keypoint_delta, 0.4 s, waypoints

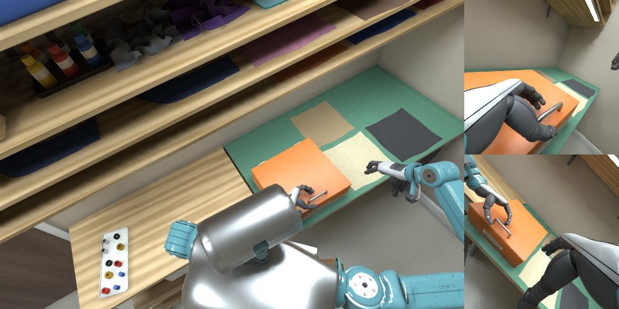R 396 915 427, 0 100 0, -55 0 83, 96, tips 15 -12 123, 21 106 124, 4 106 125. L 168 1042 434, 84 55 5, 6 0 -100, 47, tips 15 -16 124, 21 -78 125, 4 -78 125. Base. Camera 1178, -13 83 55, 99 16 0

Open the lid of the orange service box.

R500500500500500500500500500 L502501500500500506501500496t500496500i500504500m500504500 B500500500
